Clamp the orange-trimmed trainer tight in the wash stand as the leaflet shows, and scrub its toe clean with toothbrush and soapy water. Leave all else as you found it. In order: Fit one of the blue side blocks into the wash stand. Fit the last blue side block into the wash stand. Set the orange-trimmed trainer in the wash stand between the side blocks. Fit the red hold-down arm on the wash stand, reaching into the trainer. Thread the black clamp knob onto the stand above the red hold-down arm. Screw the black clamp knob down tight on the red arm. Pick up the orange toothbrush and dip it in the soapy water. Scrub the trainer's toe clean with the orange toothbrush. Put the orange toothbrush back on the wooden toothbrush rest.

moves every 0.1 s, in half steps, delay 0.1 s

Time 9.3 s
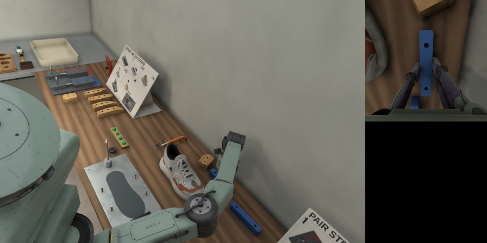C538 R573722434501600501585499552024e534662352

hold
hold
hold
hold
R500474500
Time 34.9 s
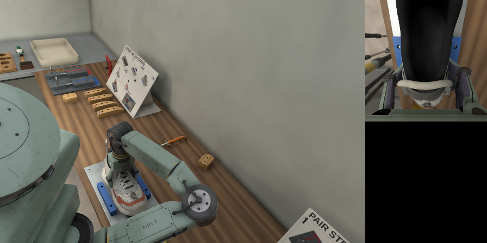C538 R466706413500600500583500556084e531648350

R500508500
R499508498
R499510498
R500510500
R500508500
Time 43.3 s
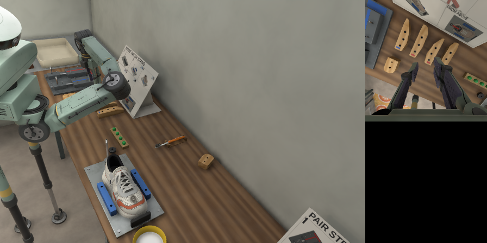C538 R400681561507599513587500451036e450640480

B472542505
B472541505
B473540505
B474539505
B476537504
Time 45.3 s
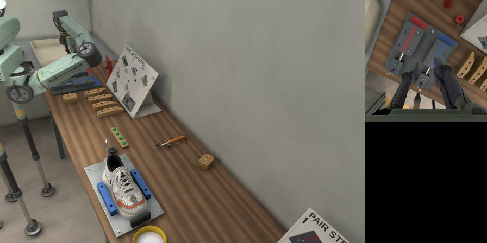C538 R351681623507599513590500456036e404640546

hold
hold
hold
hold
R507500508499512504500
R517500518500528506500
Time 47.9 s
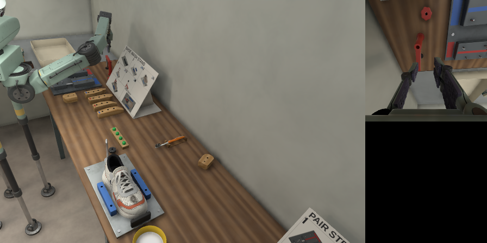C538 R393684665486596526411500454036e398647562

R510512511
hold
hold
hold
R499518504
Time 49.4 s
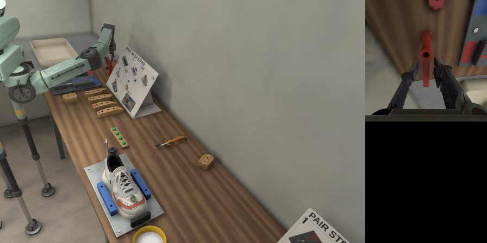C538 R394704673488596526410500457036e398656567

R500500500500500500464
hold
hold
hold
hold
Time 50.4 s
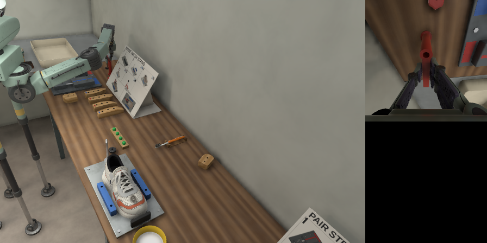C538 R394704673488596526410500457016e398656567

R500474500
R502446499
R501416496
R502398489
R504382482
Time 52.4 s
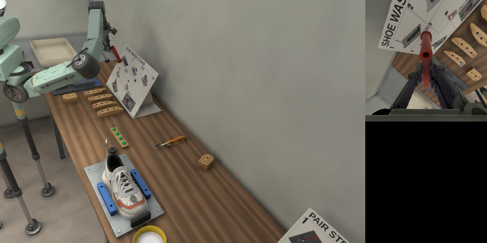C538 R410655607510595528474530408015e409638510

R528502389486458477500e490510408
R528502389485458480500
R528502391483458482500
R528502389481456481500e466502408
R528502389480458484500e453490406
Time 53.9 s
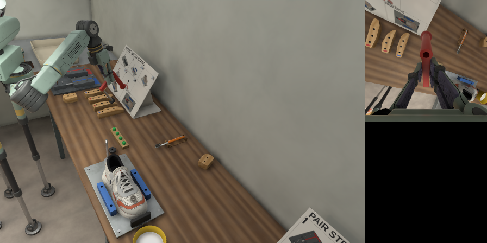C538 R431656517529596502582476448015e375641446

R526500392473458503500e455500473
R524500392476458504500e456498477
R526500392477458506500e457496481
R526500390475458507500e470502485
R526500390474456509500e479506488
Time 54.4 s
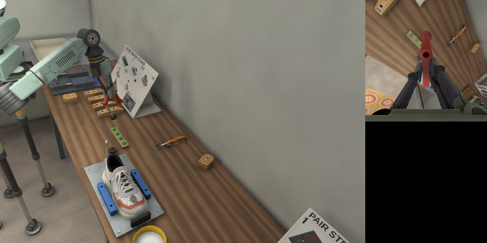C538 R438657488527596492595472489015e363640439

R525500394477458512500e475488496
R526500390477456514500e478486499
R526498392479458513500e491496499
R527500394480458515500
R522500404482462515500
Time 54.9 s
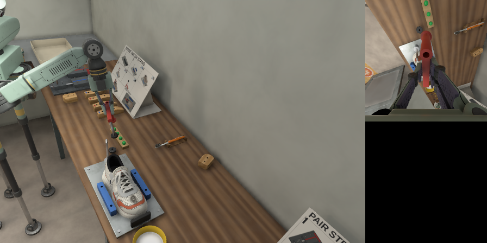C538 R445657458521596482594485532015e358640438

R519502420486468513500
R513504445491478510500
R509510470493486504500
R505508490496494501500
hold
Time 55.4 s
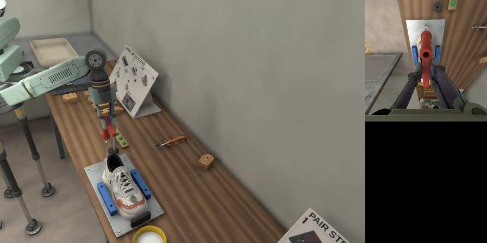C538 R449658439516596476583500555015e360640438

hold
R501498502
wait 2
R501502502
R502506499
R502510499
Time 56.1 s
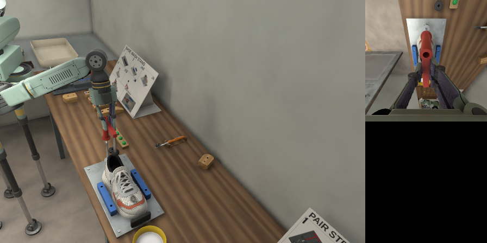C538 R449659439516596476583500556015e360640438

R500510500
R500510500499498498500
R500510500
R500512500500500500500
R500510500
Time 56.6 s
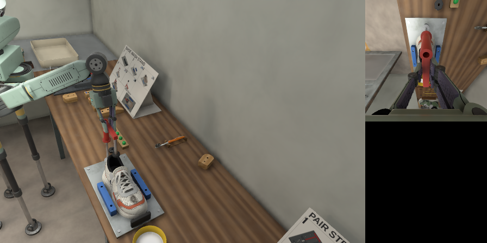C538 R449662439517595476582500557015e359642437

R500506500
hold
hold
hold
R500510500
R500530500
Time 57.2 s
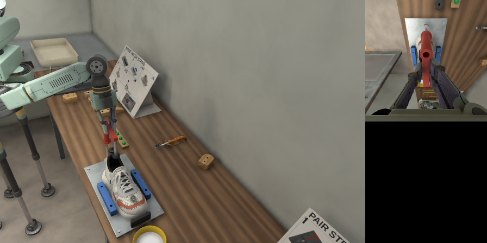C538 R449663439517596476583500556015e359643437

R500550500
R500562500
R500564500
R500564500
R500560500
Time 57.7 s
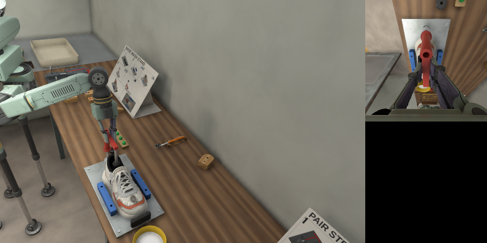C538 R449677439517596476583500556015e357649433

R500552500
R500540500
R500526500
R500518500
R500516500
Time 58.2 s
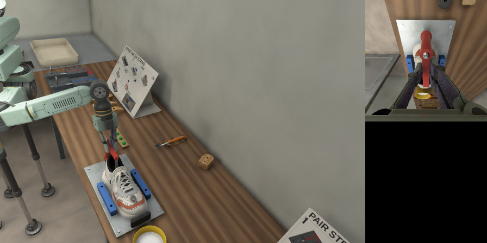C538 R449689439517596476583500556015e355656431

R500510500
R500504500
hold
hold
R500500500
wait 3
R500500500500500500521
hold
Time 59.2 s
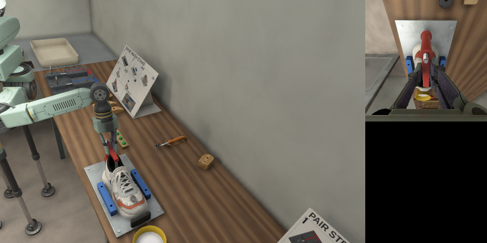C538 R449691439517596476583500556015e355657430

hold
hold
hold
hold
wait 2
R498480501
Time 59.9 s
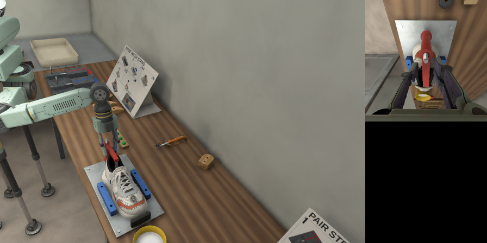C538 R449691439517596476583500556036e355657430

R499454503
R497426510501498502500
R494416519503490503520
R490434550506472506500
R485466579508454512500e508476512
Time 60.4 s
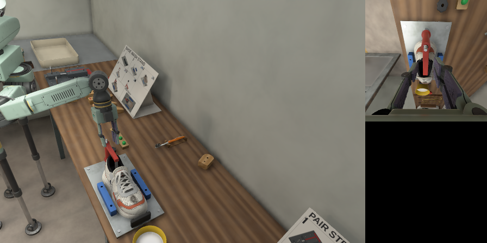C538 R449678441516596477581500559037e356650433

R482492597510442518500e508478512
R482506597512440517500e518494509
R483520592512442517500
R486538581510444516500e523512505
R491560554507454514500e509508501
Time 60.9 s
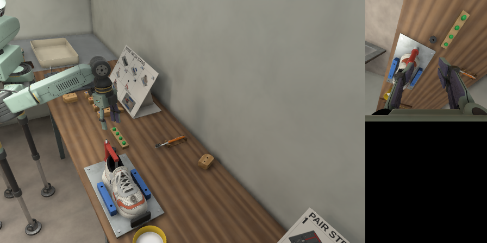C538 R444675464511599493543501590056e360647435

R493580528506464511500e506524494
R496590508504474507500
R498594501503478508500
R499584498502482506500
R500570500501484504500
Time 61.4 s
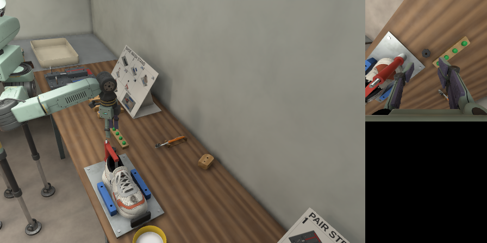C538 R443696472502600499512500599056e362655434

R499554498501488502500
R502536499501492502500
R500516500
hold
hold
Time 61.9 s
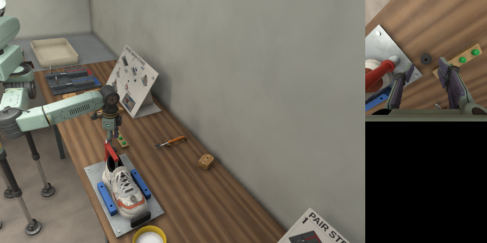C538 R443708472500600500502500600057e363662432

R499522498499492498492
R499544498499484498500
R500554500500486500500
R502548499500490500500
R500540500
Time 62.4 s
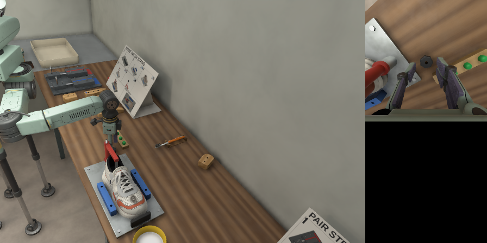C538 R443716471500600500495500600049e362666431

R500534500
R498518501
R500506500
hold
R500500500500500500473
hold
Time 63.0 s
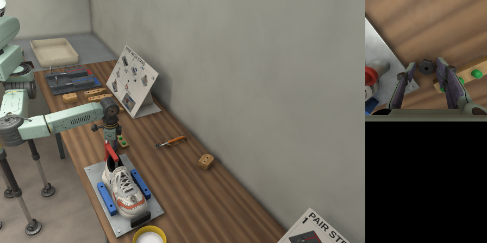C538 R443723471500600500492500600048e362670431

hold
hold
hold
hold
hold
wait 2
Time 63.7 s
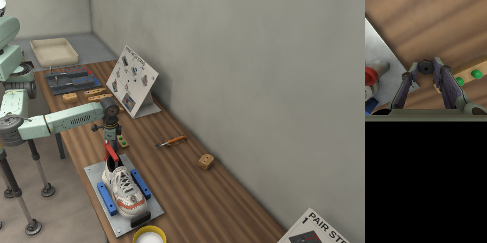C538 R443723471500600500492500600034e362670431

hold
hold
hold
hold
hold
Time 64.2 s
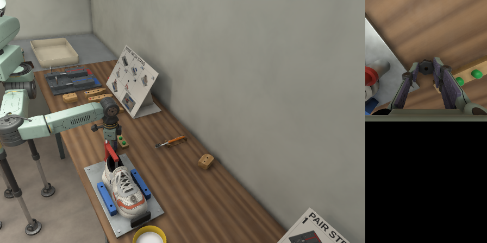C538 R443723471500600500492500600033e362670431

R500476500
R500448500
R500420500
R500400500
R500392500
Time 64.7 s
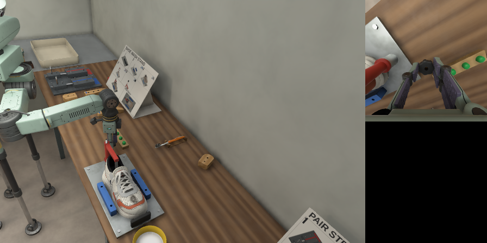C538 R443710471501600500492500600033e362665431

R500390500
R500390500
R501392496500502500500
R502406474500512500500
R502428451498522501500
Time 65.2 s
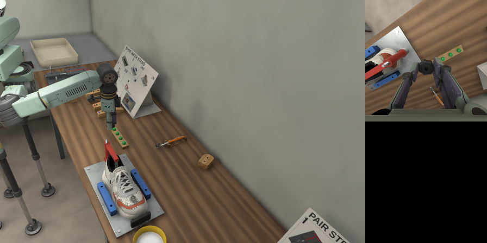C538 R443681470501600500494500600033e364650436

R502462425498532501500
R502490415500538500500
R502506415500538500500
R503510429498532501500
R501516460498520501500
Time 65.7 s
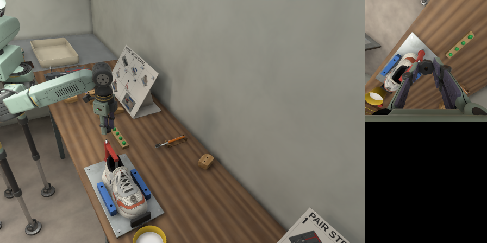C538 R443674450500600500524500597033e361646436

R500522483
R501516496
R500506500
hold
R500500500
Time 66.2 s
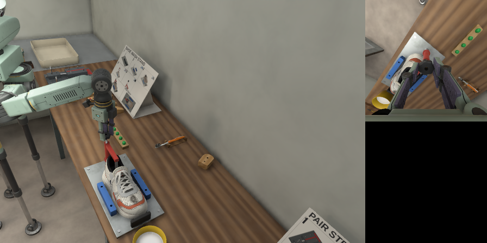C538 R443678447500600500530500595033e360647435

hold
R500504500
R500510500
R499512498
R500512500
R500512500
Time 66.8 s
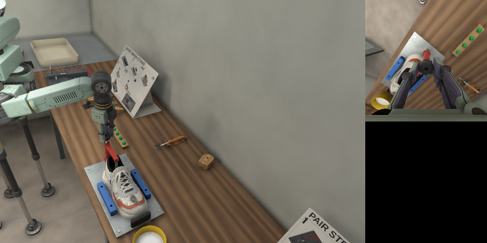C538 R443679447500600500530500595033e359648435

R500512500
R500512500
R498512501
R500510500
R500506500
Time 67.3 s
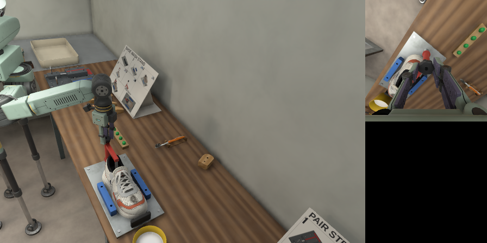C538 R444683447500600500530500595033e359650434

R500500500
hold
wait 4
R497500499500510500500
R497502499500534500500
R497502499500558500500
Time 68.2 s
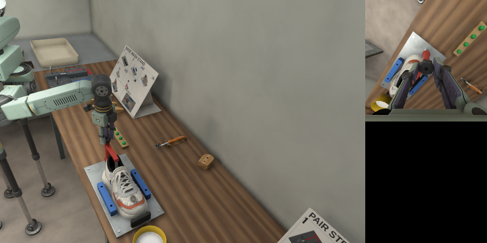C538 R444683447500600500536500593033e359650434

R497504499500578500500
R497504499500590500500
R497504499500594500500
R499504498500596500500
R499504498500598500500
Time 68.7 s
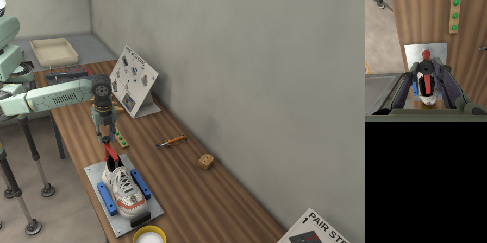C538 R444683447500600500590500543033e357646435

R497504499500598500500
R497504497500598500500
R497504497500598500500
R497506497500598500500
R497504497500598500500e492490503
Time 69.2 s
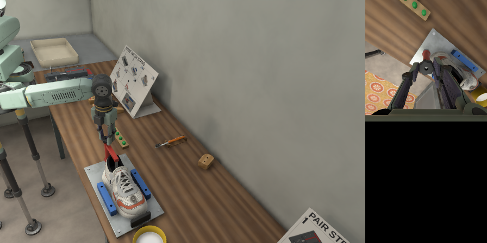C538 R444683447500600500590500456033e356641436

R497504497500598500500e495500498
R497504497500598500500e497504497
R497504497500596500500e496500499
R497504497500596500500e497500499
R495504498500598500500e497504497
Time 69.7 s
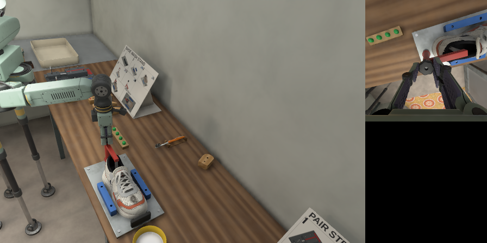C538 R444683447501600500523500403033e355640437

R495504498500600500500
R495504498501598502500e498496501
R495504498501596502500e502500499
R495504498501596502500e501504497
R495504498501598502500e501506497
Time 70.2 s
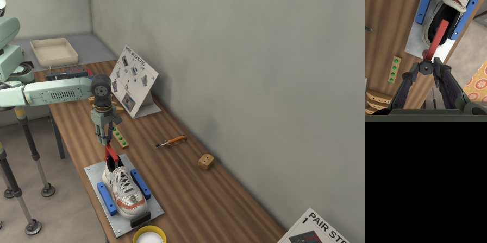C538 R444683447501600499446500416033e355639437

R496504499501596502500e499504498
R496504499503598501500e498500501
R496504499503598501500e497500499
R496504499500598500500e497502499
R496504499500598500500e497502499
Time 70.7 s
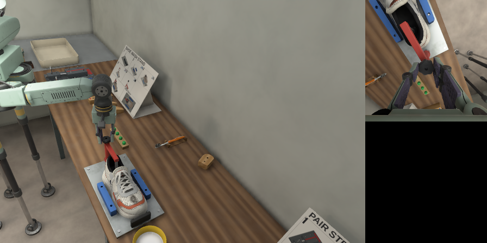C538 R444683447501600499400501499033e355639437

R496504499500598500500e497502499
R496504499500596500500e497498499
R496504499502586499500e497498499
R496504499500574500500e497500499
R496504499500546500500
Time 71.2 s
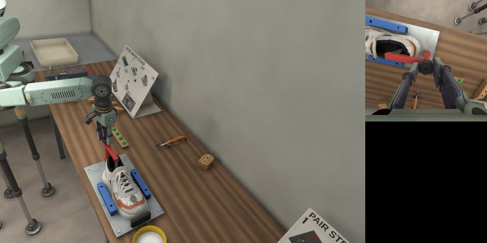C538 R444683447500600500433501574033e355639437

hold
hold
R500500500500500500500
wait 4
R500500500500500500514
hold
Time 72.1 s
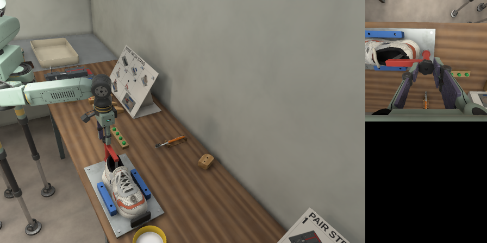C538 R444683447501600500443500582033e355639437

hold
hold
hold
hold
R498500501500486500500
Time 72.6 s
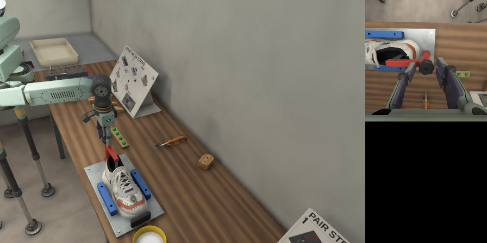C538 R444683447501600500443500582047e355639437

R498502501498464501500
R497504499498436501500
R500502500501408502500
R500500500501394502500
R500500500500392500500
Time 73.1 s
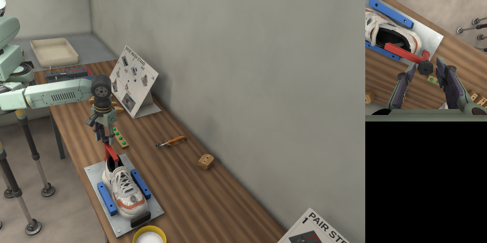C538 R443683447500600500409500540047e356642436

R500500500500390500500
R500502500498390501500
R501502502498390501500
R500500500500388500500
R500498500500390500500e501508497
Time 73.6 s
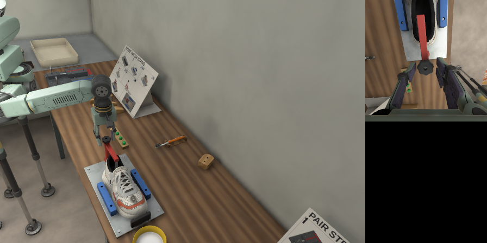C538 R443683447500600499418500443047e357648434

R500500500500390500500e497500499
R500500500500390500500
R500500500500390500500e499506498
R500502500500390500500e496494501
R500500500498388501500
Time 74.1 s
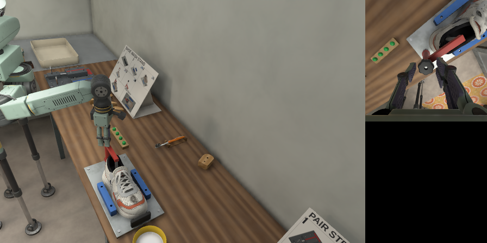C538 R443683447501600500507500400047e358650433

R500498500498390501500e500502500
R500500500500388500500e498494501
R499500498500392500500
R500500500500390500500
R500502500500388500500e501496502
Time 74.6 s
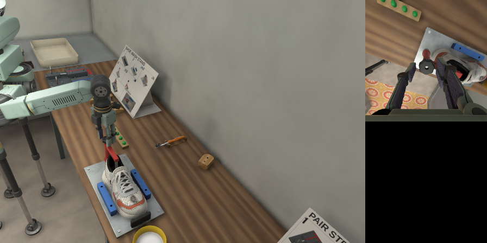C538 R443683447501600500589499454047e357649433

R500500500498390501500
R500498500498390501500e503502501
R500500500500390500500e501492502
R500502500500390500500
R500500500498390501500
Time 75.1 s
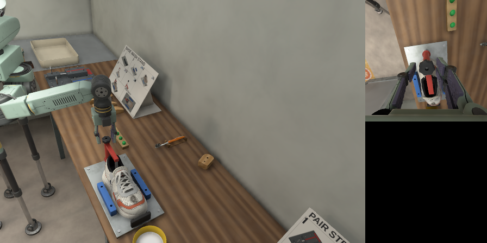C538 R443683447500600500585499552047e358649434

R500500500498400501500
R500500500500418500500e499494503
R500500500500448500500e494476506
hold
R500500500500496500500
